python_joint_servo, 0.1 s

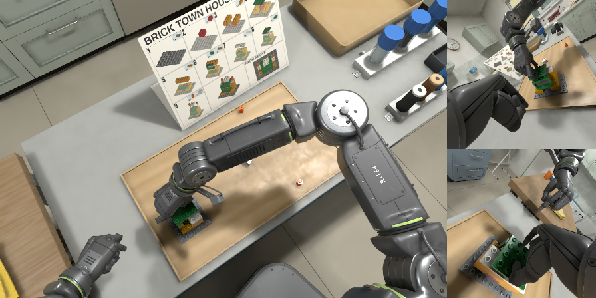R joints 97 30 -104 95 106 -47 -21, 511 -11 941, 0 -7 -100, 19 98 -7, 23, tips 13 14 91, 13 63 92, 6 37 55, -8 35 48, -18 35 44. L joints 85 57 -90 98 128 -44 -47, 528 135 976, 3 -32 -95, -32 89 -31, 0, tips 17 -37 68, 15 -39 104, 5 -37 62, -8 -34 55, -19 -32 50. Torso joints 690. Base. Camera 323 29 1733, 25 -28 -93, -73 -68 1
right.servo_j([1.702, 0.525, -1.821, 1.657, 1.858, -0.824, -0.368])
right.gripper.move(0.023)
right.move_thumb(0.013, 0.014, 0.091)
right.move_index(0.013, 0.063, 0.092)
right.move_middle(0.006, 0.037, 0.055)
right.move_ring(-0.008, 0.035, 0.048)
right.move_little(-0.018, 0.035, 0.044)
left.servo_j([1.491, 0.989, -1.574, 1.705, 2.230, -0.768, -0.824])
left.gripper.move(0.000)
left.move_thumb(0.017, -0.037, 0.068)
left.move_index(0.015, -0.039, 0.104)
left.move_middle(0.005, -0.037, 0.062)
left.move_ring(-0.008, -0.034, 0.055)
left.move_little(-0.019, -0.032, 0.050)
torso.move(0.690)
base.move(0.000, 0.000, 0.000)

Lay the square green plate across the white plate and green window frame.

right.servo_j([1.687, 0.526, -1.824, 1.656, 1.848, -0.812, -0.373])
right.gripper.move(0.008)
right.move_thumb(0.013, 0.018, 0.090)
right.move_index(0.014, 0.059, 0.090)
right.move_middle(0.006, 0.037, 0.054)
right.move_ring(-0.009, 0.036, 0.048)
left.move_index(0.014, -0.041, 0.105)
